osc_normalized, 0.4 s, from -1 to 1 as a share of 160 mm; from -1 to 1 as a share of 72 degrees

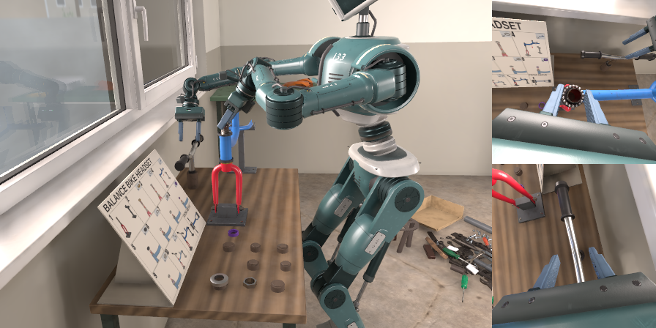R 578 -314 209, 10 45 -89, 97 -23 -1, 56. L 459 -32 333, 51 -27 -82, -45 -89 1, 39. Base. Camera 562 1264 662, -12 -93 -34, -99 14 -2

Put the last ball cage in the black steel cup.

[0.000, 0.000, 0.000, 0.000, 0.000, 0.000, -0.02, 0.000, -0.001, -0.074, 0.000, 0.000, 0.000, 0.48, 0.000, 0.000, 0.000]
